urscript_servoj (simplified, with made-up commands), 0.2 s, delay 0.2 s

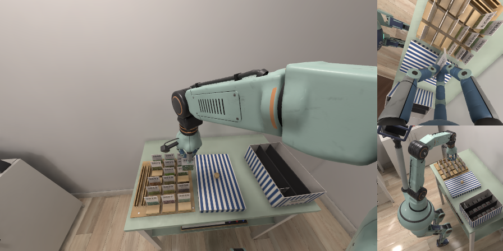R joints -27 2 104 -5 65 29, 365 179 204, 1 0 -100, 100 -1 1, 0, tips 0 -9 147, 7 4 146, -5 4 146. Torso joints 189. Base. Camera 62 204 622, 77 -6 -64, -8 -100 0
servoj([-0.4720, 0.0266, 1.8154, -0.0925, 1.1279, 0.5109])
rq_move(255)
set_thumb([0.000, -0.009, 0.147])
set_index([0.007, 0.004, 0.146])
set_middle([-0.005, 0.004, 0.146])
set_torso([0.189])
set_base([0.000, 0.000, 0.0000])

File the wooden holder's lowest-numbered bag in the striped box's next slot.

servoj([-0.1895, -0.1133, 1.9260, -0.0396, 1.1510, 0.2015])
set_thumb([0.000, 0.001, 0.142])
set_index([-0.003, -0.002, 0.140])
set_middle([0.005, -0.004, 0.140])
